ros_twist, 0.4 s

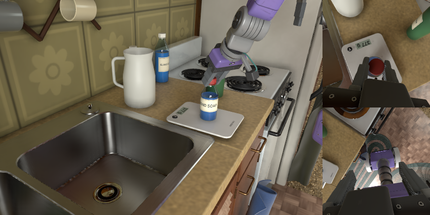R 429 28 1212, 0 0 -100, 0 -100 0, 94. L 336 415 1061, 56 14 -82, 24 -97 0, 31. Camera -368 727 1333, 88 -19 -44, -21 -98 1

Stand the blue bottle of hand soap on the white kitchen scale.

right_twist: {linear: {x: 0.000, y: 0.000, z: 0.000}, angular: {x: 0.00, y: 0.00, z: 0.00}}
right_gripper: {position: 0.094}
left_twist: {linear: {x: 0.000, y: 0.001, z: -0.001}, angular: {x: 0.00, y: -0.01, z: 0.00}}
left_gripper: {position: 0.058}
